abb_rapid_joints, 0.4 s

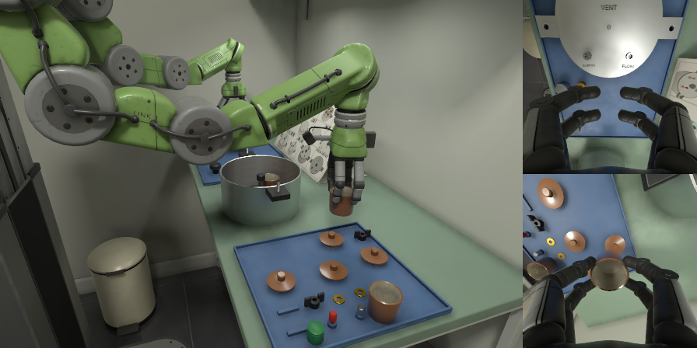R joints -5 12 47 53 123 144 58, 577 -156 146, 1 -1 -100, 34 94 0, 37, tips 19 -26 146, 18 26 146, -18 27 146, -18 -28 146. L joints 38 22 45 38 131 133 -88, 503 531 145, -1 0 -100, 100 -1 0, 24, tips 18 20 131, 18 -20 131, -18 -20 131, -18 20 131. Torso joints 777. Base. Camera 225 -689 465, 28 87 -41, 95 -31 -1
T_ROB_R: MoveAbsJ [-4.8,11.8,46.7,52.9,122.9,143.8,58.0], vmax, fine, tool0;
T_ROB_R: g_MoveTo 36.7;
T_ROB_R: Set_thumb [18.8,-26.5,145.8];
T_ROB_R: Set_index [18.4,26.2,146.0];
T_ROB_R: Set_middle [-18.4,27.1,146.2];
T_ROB_R: Set_ring [-18.4,-27.8,146.1];
T_ROB_L: MoveAbsJ [38.4,22.3,44.6,38.1,131.0,132.9,-87.8], vmax, fine, tool0;
T_ROB_L: g_MoveTo 23.9;
T_ROB_L: Set_thumb [18.4,19.9,130.7];
T_ROB_L: Set_index [18.4,-20.0,130.7];
T_ROB_L: Set_middle [-18.4,-20.0,130.8];
T_ROB_L: Set_ring [-18.4,19.9,130.5];
Set_torso [777.3];
Set_base [0.0,0.0,0.0];

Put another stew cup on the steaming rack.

T_ROB_R: MoveAbsJ [-18.1,5.8,56.2,54.6,111.2,158.0,67.7], vmax, fine, tool0;
T_ROB_R: g_MoveTo 21.7;
T_ROB_R: Set_thumb [18.6,-11.8,142.0];
T_ROB_R: Set_index [18.4,4.3,138.9];
T_ROB_R: Set_middle [-18.4,3.7,138.9];
T_ROB_R: Set_ring [-18.4,-4.2,138.8];
T_ROB_L: MoveAbsJ [38.4,22.1,44.7,38.2,131.0,133.0,-87.8], vmax, fine, tool0;
T_ROB_L: g_MoveTo 24.2;
T_ROB_L: Set_thumb [18.4,20.0,130.7];
T_ROB_L: Set_index [18.4,-20.8,130.7];
T_ROB_L: Set_middle [-18.4,-20.8,130.7];
T_ROB_L: Set_ring [-18.4,20.0,130.5];
Set_base [-0.2,0.1,0.0];
